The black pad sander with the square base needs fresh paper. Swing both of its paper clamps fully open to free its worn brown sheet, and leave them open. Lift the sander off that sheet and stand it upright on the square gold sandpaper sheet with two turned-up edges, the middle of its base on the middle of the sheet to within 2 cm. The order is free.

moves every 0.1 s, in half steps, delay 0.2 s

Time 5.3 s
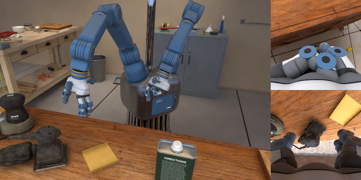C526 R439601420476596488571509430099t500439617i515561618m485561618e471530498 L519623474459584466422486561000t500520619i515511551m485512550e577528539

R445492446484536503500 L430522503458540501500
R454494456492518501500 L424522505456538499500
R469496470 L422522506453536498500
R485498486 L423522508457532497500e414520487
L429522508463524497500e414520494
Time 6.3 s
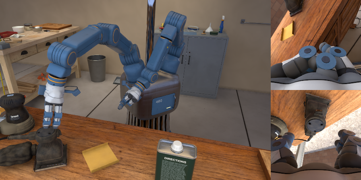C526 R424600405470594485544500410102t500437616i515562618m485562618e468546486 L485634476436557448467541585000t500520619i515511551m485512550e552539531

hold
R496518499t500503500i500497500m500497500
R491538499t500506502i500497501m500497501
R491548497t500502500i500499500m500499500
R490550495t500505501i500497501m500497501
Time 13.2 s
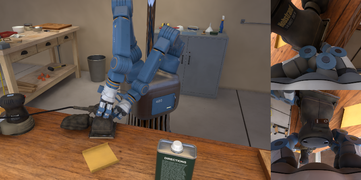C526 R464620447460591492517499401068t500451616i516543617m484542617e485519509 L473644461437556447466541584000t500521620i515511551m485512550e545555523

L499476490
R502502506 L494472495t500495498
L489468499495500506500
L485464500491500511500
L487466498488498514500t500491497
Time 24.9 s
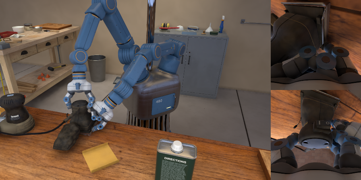C526 R437620455504591459600499506068t500452615i513544617m481542617e461516527 L450641449431567472572565476000t500529621i515511551m485512550e523576527

L502462514488502529500t500481494i499473480
L505464517484502536500t500484494i499472480
L508476518487500531500t500488495i499470480
L508480518490500526500t500492496i499479481
L505482523490500526500i499482482
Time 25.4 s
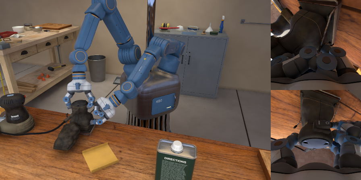C526 R437620455504591459600499507068t500452615i514544617m481542617e461517526 L451635452418548467557576469000t500517618i515511550m485512550e536569522

L503482524490500526500t500497498i499483482
L504486518493500517500t500500499
L503492510496500508500t500501500i499483482
L502494508t500499500
Lt500498499
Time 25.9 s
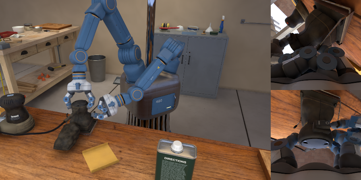C526 R437620455504591459600499507068t500452615i514544617m481542617e461516527 L452631457411525463539584462000t500514616i515512550m485512550e549570517

L509502501t500499499
L520506498t500499499
R508506499 L537508497t500499500
R506502498 L547508498t500501501
R504500499 L535506499t500503502
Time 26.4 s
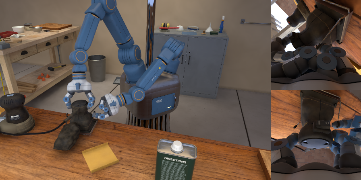C526 R437620455504591458600499507068t500452615i514544617m481542617e461516526 L455630458410524463538584462000t500517617i515512550m485512550e552569516

hold
L502500499
Lt500502500
R504500501 L502500499t500501500
R504488501i501481496 L517498507
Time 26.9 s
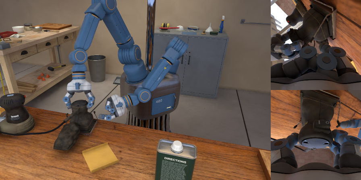C526 R437620455504591459600499507068t500452615i514544617m481542617e461516527 L461631457410524463538584462000t500519619i515512550m485512550e555568516

R504472499 L539494517
R505448496500494500500 L556484524
R508428493501490502500 L566478529
R521432472501484502500 L560472529
R535444445500476500500i498481496m502482496 L550466524
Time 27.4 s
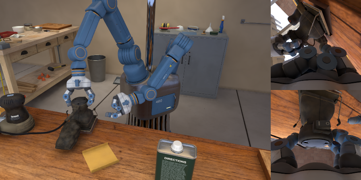C526 R438612454505592461600498510068t500452615i516544617m482542618e463515530 L472629462410524463538584462000t500520619i515512550m485512550e564561517

R543464425502470499500 L537468518500502500500
R547478418501468502500 L528474514
R550488419500466500500 L516484510
R549490422500466500500
R549490422499466498500
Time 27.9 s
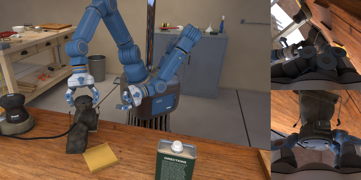C526 R448606437513593465595499531068t500452615i515544617m482542618e463517523 L482622466410524463538584462000t500520619i515512550m485512550e572553520

R549490422499466498500
R549490422499466498500
R547490422497470499500
R542494428497474499500
R537498438497480499500i497481496 L501498504
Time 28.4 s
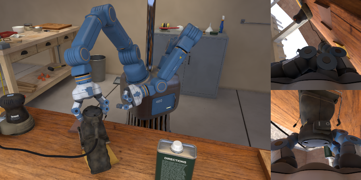C526 R462606413524593473580496559068t500452615i515544617m482542618e464531500 L482622466410524464538584462000t500520619i515512550m485512550e572553520

R525508459496486499500
R511518482496492499500
R501512497497496499500
R499498503
L501498502
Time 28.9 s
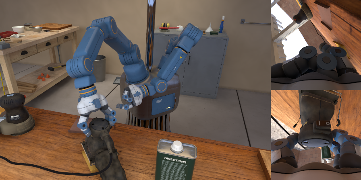C526 R468611403527593476574496568068t500452615i515544617m482542618e465541490 L482622466410524464538584462000t500520619i515512550m485512550e572552520

hold
hold
hold
L501498504
L502496506
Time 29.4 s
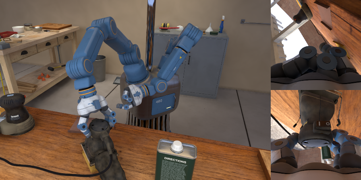C526 R467611403527593475574496568068t500452615i515544617m482542618e465541491 L482622466410524464538584462000t500520619i515512550m485512550e572553520

hold
hold
hold
Ri496481496m503482495
hold
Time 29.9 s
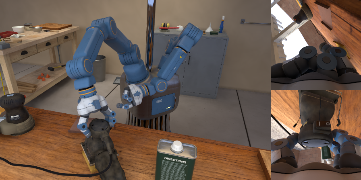C526 R467611403527593475574496568068t500452615i515544617m482542618e465541491 L482621467410524464538584462000t500520619i515512550m485512550e572552521

hold
hold
R498500501499500496500
R496508501498500494500
R496510501
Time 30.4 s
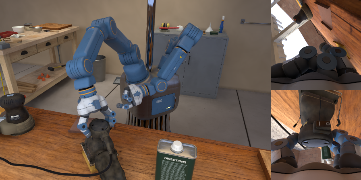C526 R467611403528593475574496567068t500452616i515544617m482542618e465541491 L482621467410524464538584462000t500520619i515512550m485512550e572552521

R501506502
R503502501
R504500499
R503496497
R503494497497498499500
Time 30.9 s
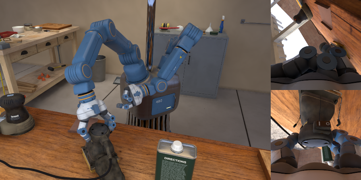C526 R467616402529592475574495567068t500452616i515544617m482542618e464543489 L482621467410524464538584462000t500520619i515512550m485512550e572552521

R501494502494500495500
R499498509490500495500
R495500512490498495500
R495502512490498495500i495481496
R495504512490498495500
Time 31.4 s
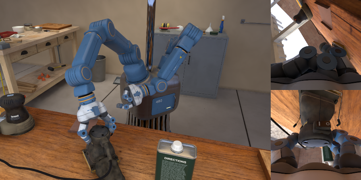C526 R467618402532590470574496567068t500452616i515544617m482542618e462543491 L482621467410524464538584462000t500520619i515512550m485512550e572552521

R495502510490498495500
R498500507
hold
hold
hold
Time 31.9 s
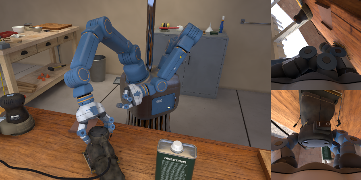C526 R466620404535587465574498567068t500452616i514544617m481542618e459541493 L482621467410524464538584462000t500520619i515512550m485512550e572552521

hold
hold
R503504501t500518497i498484497m502486497
Rt500507499i498494499m501494499
Rt500499500i500501500m500501500
Rt500499500
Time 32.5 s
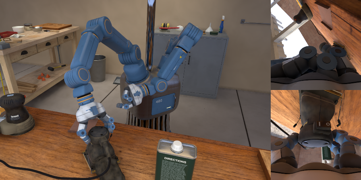C526 R466620404534587465574498567068t500452615i514544617m481542618e459541493 L482621467410524464538584462000t500520619i515512550m485512550e572552521

Rt500499500i500502500m500502500
Rt500498500i500502500m500502500
Rt500496500i500506500m501506500
Rt500489500i500511500m502513500
Rt500489500m503512500
R498500501t500494501i501507500
Rt500499500m502504499
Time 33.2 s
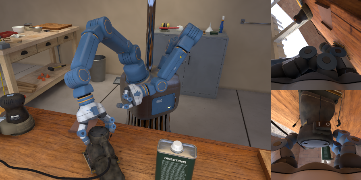C526 R467620404535587465574498568085t500444616i514552618m482551618e459541493 L482621467410524464538584462000t500520619i515512550m485512550e572552521

hold
R499498503t500499500i500504500m501504500
R495486506t500493500i500509500m501509500
R491472511
R485454517
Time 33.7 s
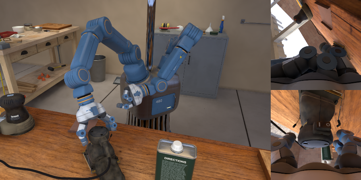C526 R466619404535587465574498568098t500439616i515559618m484559618e459541493 L482621467410524464538584462000t500520619i515512550m485512550e572552521

R479442521
R478430522t500499500
R478422522m500501500
R477418520
R479422519
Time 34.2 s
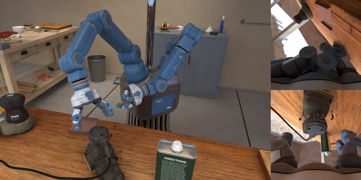C526 R461602410535587465574498568109t500433616i515566618m485565617e459533501 L482621467410524464538584462000t500520619i515512550m485512550e572552521

R485434517
R488446514
R492468507
hold
R500500500
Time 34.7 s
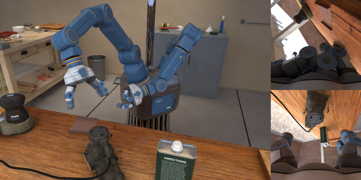C526 R457586414535587465574498568110t500433616i515566618m485566617e459528506 L482621467410524464538584462000t500520619i515512550m485512550e572552521

hold
hold
hold
hold
hold
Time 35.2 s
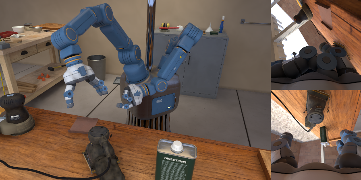C526 R457586414535587465574498568110t500433616i515566618m485566617e459528506 L482621467410524464538584462000t500520619i515512550m485512550e572552521

hold
hold
hold
hold
hold
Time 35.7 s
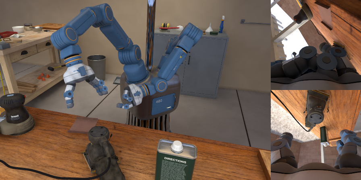C526 R457586414535587465574498568110t500433616i515566618m485566617e459528506 L482621467410524464538584462000t500520619i515512550m485512550e572552521

done
